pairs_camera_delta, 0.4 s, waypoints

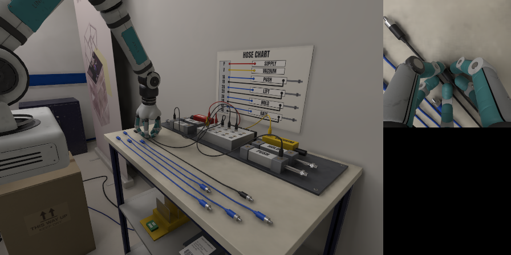R -197 27 926, -11 88 46, 57 44 -70, 26, tips 0 -21 146, 20 -6 146, 12 17 146, -12 17 146, -20 -7 147. Base. Camera 324, -1 -95 -30

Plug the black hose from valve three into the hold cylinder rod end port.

position x=-3 y=+1 z=+4 rotation rx=-0.2 ry=+0.0 rz=+0.0 grip=+1 thumb thumb_x=+0 thumb_y=-1 thumb_z=+1 index index_x=+0 index_y=+0 index_z=+0 middle middle_x=+0 middle_y=+0 middle_z=+0 ring ring_x=+0 ring_y=+0 ring_z=+0 little little_x=+0 little_y=+0 little_z=+0 | base forward=+0 left=+0 turn_left=+0.0
